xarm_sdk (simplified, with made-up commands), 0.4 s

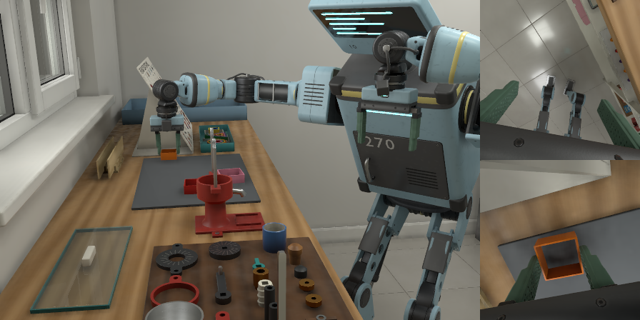R 347 -710 890, 0 0 -100, -69 72 -1, 53. L 421 99 1051, 0 0 -100, 0 -100 0, 110. Base. Camera 1476 542 1328, -74 -61 -28, -63 77 -2
right.set_servo_cartesian([347.4, -710.4, 889.6, -179.7, 0.1, -136.2])
right.set_gripper_position(407)
left.set_servo_cartesian([421.0, 98.8, 1050.8, 180.0, 0.0, 0.1])
left.set_gripper_position(850)
base.move(0.0, 0.0, 0.0)

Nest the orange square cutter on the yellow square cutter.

right.set_servo_cartesian([323.3, -680.4, 938.5, -179.7, 0.1, -136.2])
right.set_gripper_position(369)
left.set_servo_cartesian([420.9, 98.9, 1050.8, 180.0, 0.0, 0.1])
base.move(0.1, -0.1, 0.0)
